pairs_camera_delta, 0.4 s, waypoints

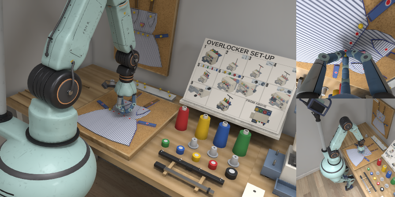R -106 53 1177, -9 87 48, 53 -37 77, 4, tips 0 -11 146, 9 5 146, -9 5 146. Base. Camera 668, 9 -87 -49

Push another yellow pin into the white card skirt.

position x=+1 y=+1 z=+2 grip=+1 thumb thumb_x=+0 thumb_y=+15 thumb_z=-8 index index_x=-21 index_y=-11 index_z=-14 middle middle_x=+21 middle_y=-12 middle_z=-15 | base forward=+0 left=+0 turn_left=+0.0
